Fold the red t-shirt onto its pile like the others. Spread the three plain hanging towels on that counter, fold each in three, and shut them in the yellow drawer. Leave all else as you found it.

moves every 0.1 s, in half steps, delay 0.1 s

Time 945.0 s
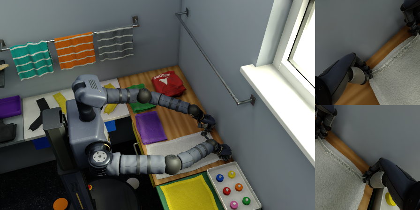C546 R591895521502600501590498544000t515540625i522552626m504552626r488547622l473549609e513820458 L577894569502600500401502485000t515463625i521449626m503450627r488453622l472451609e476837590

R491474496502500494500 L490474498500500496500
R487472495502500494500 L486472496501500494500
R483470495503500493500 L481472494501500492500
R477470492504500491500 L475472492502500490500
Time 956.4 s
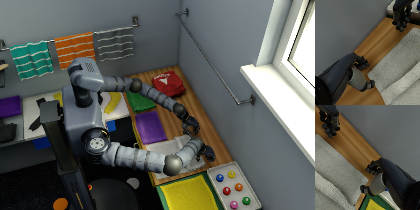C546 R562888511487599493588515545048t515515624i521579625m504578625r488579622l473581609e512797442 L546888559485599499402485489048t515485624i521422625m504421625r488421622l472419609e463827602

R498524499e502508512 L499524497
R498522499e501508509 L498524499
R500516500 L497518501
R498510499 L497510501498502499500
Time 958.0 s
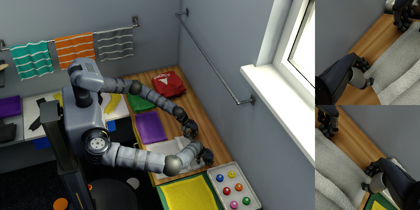C546 R562894511486599493587516546028t515524624i521569625m504567625r488567622l472570609e512800444 L546894558485599498402485489027t515476624i521433625m504433625r488433622l472429609e462829601

Rt500504500i500496500m500495500r500495500l500495500 Lt500496500i500505500m500505500r500505500l500505500
Rt500504500i500496500m500495500r500495500l500495500 Lt500496500i500505500m500505500r500505500l501506500
Rt500504500i500496500m500495500r500494500l500494500 Lt500496500i500505500m500505500r500505500l501506500
Rt500504500i500495500m500495500r500494500l500494500 Lt500496500i500505500m500505500r500505500l500506500
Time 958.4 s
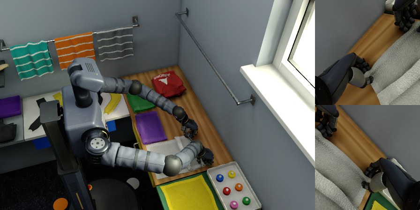C546 R562894511486599493587516546018t515529624i521564625m504561625r488561622l472564609e512800444 L546894558485599498402485489017t515471624i521439625m504440625r488439622l472436609e462829601

Rt500504500i500495500m500495500r500494500l500494500 Lt499495500i500505500m500505500r500505500l500506500
Rt500505500i500495500m500495500r500494500l500494500 Lt499495500i500506500m500505500r500505500l500506500
Rt500505500i500495500m500494500r500494500l500494500 Lt500494500i500506500m500505500r500505500l500506500
Rt499506500i500494500m500494500r500494500l501494500 Lt500493499i500507499m500506499r500505500l500506500
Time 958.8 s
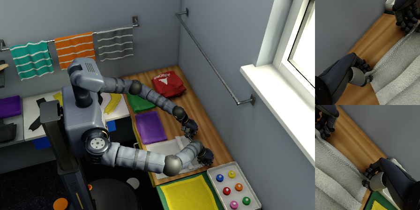C546 R562894511486599493587516546011t516532625i521559626m504556626r488553622l472556610e512800444 L546894558485599498402485489009t515468625i521444626m504445626r488446622l472444610e462829601

Rt499507500i500492500m500493499r500495499l501494500 Lt500492499i500509498m500506499r500505500l500506500
Rt500506499i500493499m500493499 Lm500506499r500505500
Rt500509499i500492498 Lt500487496i499507497m500503498
Rt501513496i499493497m501495497 Lt502471489i498516494m501507496
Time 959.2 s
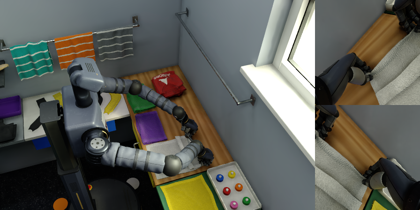C546 R562894511486599493587516546003t515535626i522553626m503551627r488547621l473549610e512800444 L546894558485599498402485489003t516467626i522448626m504450626r488452622l472451610e462829601

Rt502529489i498485494m501491495 Lt505458479i497523489m501511494
Rt505542478i497477489m502486492 Lt505456476i497525487m501512493
Rt506545475i497475488m502485491 Li496524488
Lm502511494
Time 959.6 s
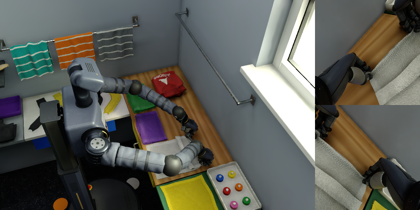C546 R562894511486599493587516546000t516537625i521552626m502550626r488547621l473549610e512800444 L546894558485599498402485489000t516464625i522448626m503451625r488453622l472451610e462829601

Rm504487493 Lt505458477
R500502500i496474487m503487493
L500502500
R500502500
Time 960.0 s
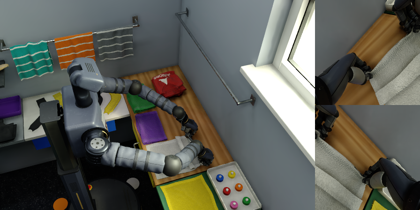C546 R562894511486599493587516546000t517538625i522553626m503549626r488547621l473549610e512800444 L546894558485599498402485489000t516464625i522448626m504450625r488453622l472451610e462829601

R500502500500502500500
L500502500
R498502499
hold
hold
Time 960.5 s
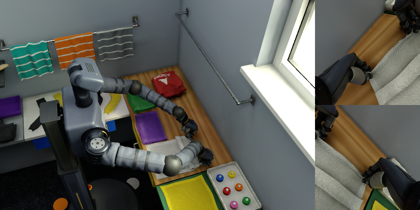C546 R561894511486599493588516545000t517538625i522553626m504549626r488547621l473549610e512801444 L546894558485599498402485489000t516464625i522448626m504450625r488453622l472451610e462829601

R500502500 L500502500
R500504500 L500504500502498501500
hold
hold
hold
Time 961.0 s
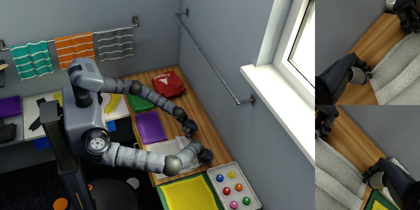C546 R561894511486599493588516545000t517538625i522553626m504549626r488547621l473549610e512801444 L546894558484599499402484488000t516464625i522448626m504450625r488453622l472451610e462829600

R500504500 L500504500
hold
L498504499
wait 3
R498498499501500498500 L498498499499500497500
R498492499502500496500 L498492499500500496500
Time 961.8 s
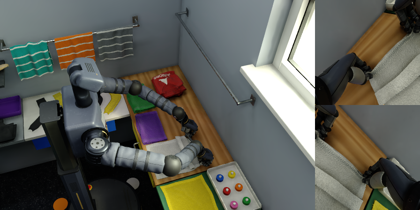C546 R561894511486599493588516545000t517538625i522553626m504549626r488547621l473549610e512801444 L546894558485599499402485488000t516463625i522448626m504450625r488453622l472451610e462829600

R496486498502500494500 L496486500501500494500
R493478497503500493500 L492480499501500494500
R489474495504500491500 L488476497499500491500
R487472495504500491500 L486472496500500489500
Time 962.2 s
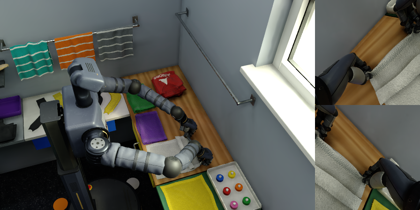C546 R561891511490599495588511545000t517538625i522553626m504550626r488547621l473549610e512799440 L545891558489599499401489488000t516463625i522448626m504450625r488453622l472451610e461830603

R483468495505498489500 L483468495500500489500
R479464493507500488500m501486492 L479466493501500487500
R472462490508500486500e488486456 L472462490503502484500e479494528
R466460488508500486500 L465458490503500484500
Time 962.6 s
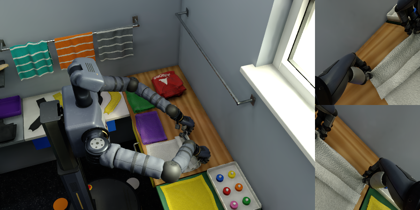C546 R557884510499600499589502546000t517538625i522553626m504550626r488547621l473549610e510797433 L541884557498600499401498488000t516463625i522447626m504450625r488453622l472451610e457830608

R460460487508500486500 L460460487501500483500i496526487
R454464485509500484500 L456466486501500483500
R451470483507498483500 L452470484502500481500
R448476480509498484500 L446474484503500482500
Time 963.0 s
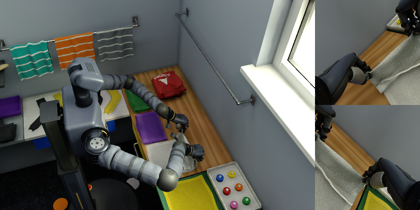C546 R549875507511599505588488545000t517539625i522553626m504550626r488547621l473549610e506796421 L533876554512599501401512489000t516463625i522447626m504450626r488453622l472451610e451830614

R447478482509498484500e475510457 L444478483503500484500
R447480482508498486500 L447480482503500484500
R452486484507498488500 L452486486502500486500e479510508
R460490487504500491500 L460490487500500489500e484506506
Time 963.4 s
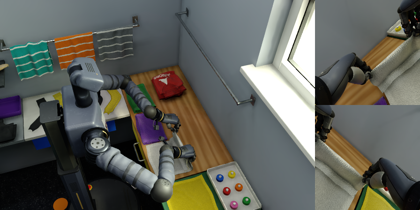C546 R538870503523597512585474546000t517539625i522553626m504550627r488547621l473549610e500799411 L522870551525597503404526489000t516463625i522447627m504450626r488453622l472451610e444833617

R475496492502500494500 L477494492
R493500497 L493498497
hold
hold
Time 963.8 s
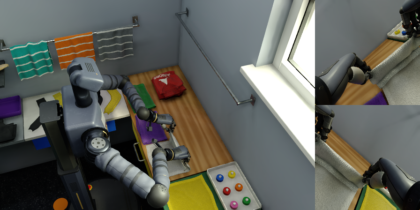C546 R532869501527595515584469545000t517539625i522553627m504550627r488547621l473549610e497800407 L516868549530595503405530489000t516462625i522447627m504450626r488453622l472451610e442834618

hold
hold
hold
hold
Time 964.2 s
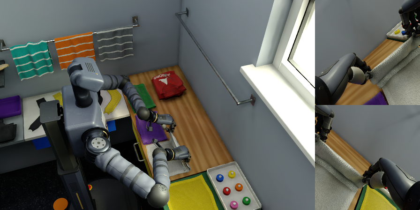C546 R532869501527595515584469545000t517539625i522553627m504550627r488547621l473549610e497800408 L516869549530595503405530489000t516462625i522447627m504450626r488453622l472451610e442834618

R488500497502500496500 L488502497502500496500
R475502492502498494500 L477504492501500492500
R463504489505498493500 L467504490502500490500
R460506487506498492500 L463504489503500488500
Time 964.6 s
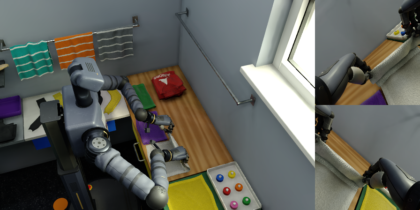C546 R529869500530594516582466545000t517539625i522553627m504550627r488547621l473549610e496802406 L513869548534594504406534489000t516462625i522447627m504450626r488453622l472451610e441835618

R459510485505498489500e482518486 L458510486501500487500
R456514486505498487500 L456514486501500487500m501512493
R453518487507498488500 L455518487502500486500e473520497
R451522483507498488500 L454522485503502484500e473520497
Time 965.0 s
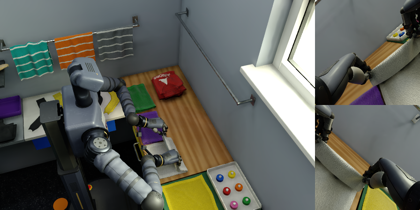C546 R520871497538590521579457545000t517539625i522553627m504550627r488547621l473549610e492806402 L505871545543590505410543490000t516462624i522446627m502450625r488453622l472451610e435840617

R451528483507498488500 L452528484502502486500m503511494
R450534485507498488500 L452534486502502486500
R454536485508498486500 L455536487502502486500
R460536487508498486500e484532502 L459536489502502486500
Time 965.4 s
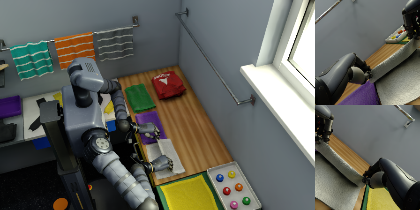C546 R509878494546585526573447543000t517539625i522553627m504550627r488547621l473549610e486814399 L494878541553585506416553492000t517461624i522446627m505450626r488453622l472451610e428845616

R464534487507498488500e488530508 L465534490502502486500
R468532489507498490500 L469532491501502487500
R473530491507498490500 L473530491500502489500
R477526492507498490500 L477526492500500489500e489510491
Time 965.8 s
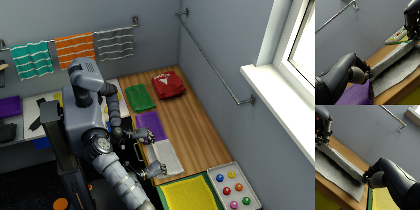C546 R502885491553579532568439541000t517539625i522553627m504550627r488547621l473549610e483821400 L487885539562579505422562494000t517461624i522446627m505450626r488453622l472451610e421849614

R481524494506500492500t504542476 L483524495500500489500
R486520496502500494500 L486520496501500492500
R493512497 L493512497
hold
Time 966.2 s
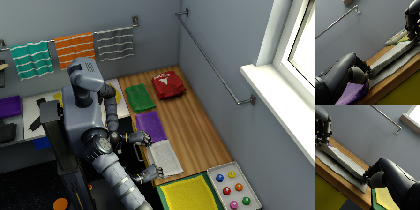C546 R498889490557575534564434539000t517539625i522554627m504550627r488547621l473549610e481826401 L484889538567574506426567494000t517461624i522446627m505450626r488453622l472451610e419851612

L500500500
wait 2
R497498501503500499500 L496500500498502499500
R494500499 L494500499
L492500499
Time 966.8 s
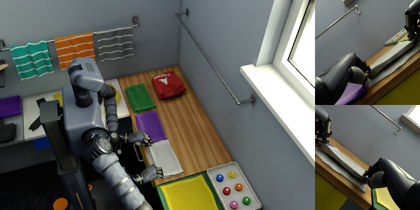C546 R498889490557574535563433539000t517539625i522554627m504550627r488547621l473549610e480826401 L483890538567574505426567495000t517461624i522446627m505450626r488453622l472451610e418852612

R494500498 L493500497
R496500498
L498500499
hold
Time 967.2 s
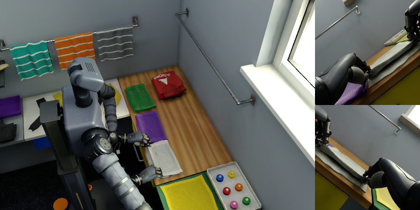C546 R497890490557574535563433538000t517539625i522554627m504550627r488547621l473549610e480826401 L482890538567574505426567495000t517461624i522446627m505450626r488453622l472451610e418852612

hold
R496500498t504541477m501486492 L496500498t504462479
R491498496t502529486i497483493m500494495r499506501l498505501 L491498496t502473487i497517492m500504496r499494501l499494501
R487496495t499503496i499505499m500512500r499515501l498516501 L486496496t499497497i499498499m499488500r499484501l498485501
R487494495t499484499i500516499m501519499r500523501l500520500 L486494496t499516500i501485499m499480500r499476500l499478500
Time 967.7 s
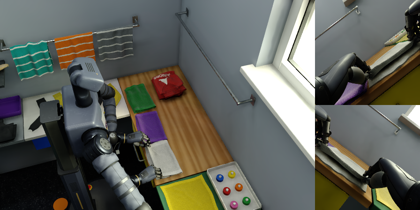C546 R496890489557574535563433538000t516539625i521554627m503550626r487548621l472550610e479827401 L481890537567574505426567495000t516461624i520445627m505450625r488452622l472450610e417852612

R487490495t499480500i501518499m501517499l500518499 L486490496499498502500t498521501i503484499m500483500r500482499l501482499
R487486495t499481501i500515498m501515499r501511499l501510499 L486486496t498520501i501485498m500487500r501489499
R487480495499500502500t500492501i500506500m500507500l501506499 L486478498t500508500i500494499m500494500l502495499
R489472495t500499500i499500500m500502500 L487472501501500503500t500501500i500500499m500498500e501494507
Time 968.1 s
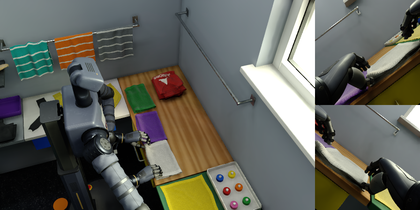C546 R493887488557574535563433538034t515523624i521572625m504570625r487571622l471572610e478826399 L478887536566575505426566494035t515479624i521428626m504430625r487429622l472427610e416853611

R496468498499498502500t500501500i500498500r500501500e486484477 L493468506t500498500i500502500e505490513
R504468502 L498468514499500502500t500498500
R510470502499500502500 L505470524499500502500
R517472505499500502500 L511472531501500503500
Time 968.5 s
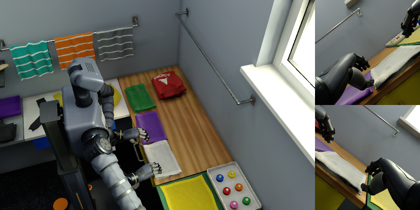C546 R492881488556575535564434540036t515521624i521572625m504573625r488573621l472575609e476822395 L476881538565576505425565494037t515479624i521428625m504428625r488427622l473425609e415851614

R519476506499500502500 L512476533
R517478507 L511480531
R509488504 L507490518
L502498505
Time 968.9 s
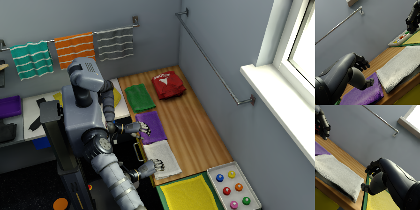C546 R496875489555576534565435540036t515521624i521572625m504573625r488573621l473575609e477819394 L478875545564577505424564494036t515479624i521428625m504428625r488427622l473425609e415845620

L500498500500500500500
hold
L500500500 B499500500
B491500502
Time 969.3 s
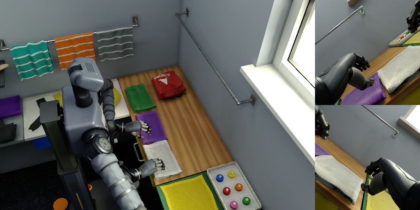C546 R496875489555576534565435540036t515521624i521572625m504573625r488573621l472575609e477819394 L479875545564577505424564494036t515479624i521428625m504428625r488427622l473425609e415845621

B477500505
B463500508
B452500511
B447499512
